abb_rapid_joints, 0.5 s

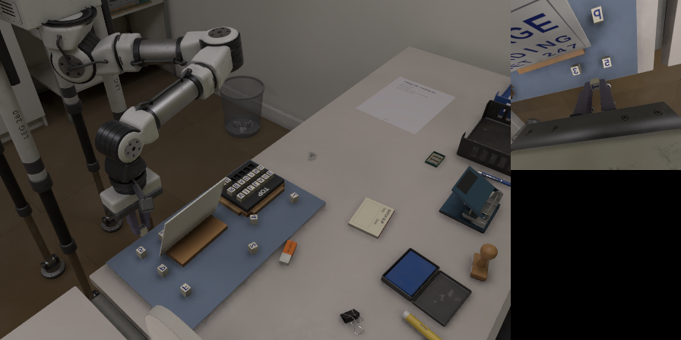R joints -34 96 92 122 -94 -85 -81, 607 -186 814, 0 0 -100, -11 -99 0, 15. Torso joints 545. Camera 1153 -535 1494, -44 62 -65, 81 58 1
MoveAbsJ [-34.3,96.2,91.5,122.0,-94.5,-85.2,-80.9], vmax, fine, tool0;
g_MoveTo 15.0;
Set_torso [545.3];

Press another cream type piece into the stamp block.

MoveAbsJ [-56.4,95.3,86.5,124.1,-96.4,-90.0,-13.4], vmax, fine, tool0;
g_MoveTo 0.0;
Set_torso [546.2];
